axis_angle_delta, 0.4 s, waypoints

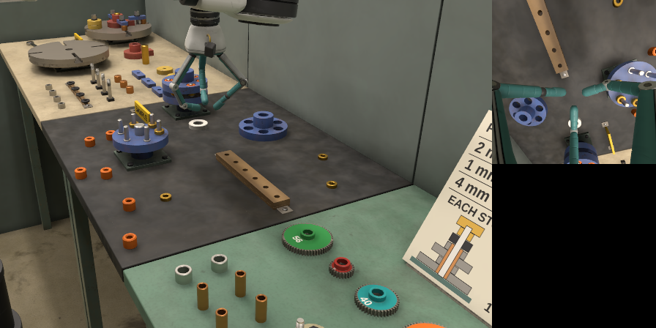R 538 -62 90, 0 1 -100, -43 90 1, 33, tips 0 -23 167, 19 12 167, -20 12 167. Base. Camera -199 -910 524, 64 63 -44, 70 -71 1

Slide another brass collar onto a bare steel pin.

position: 12.1 -14.2 1.1; rotation: -0.02 0.00 1.00 13.0; gripper: 3.3; thumb: 0.0 0.0 0.0; index: 0.0 0.0 0.0; middle: 0.0 0.0 0.0
base: 0.0 0.0 0.0
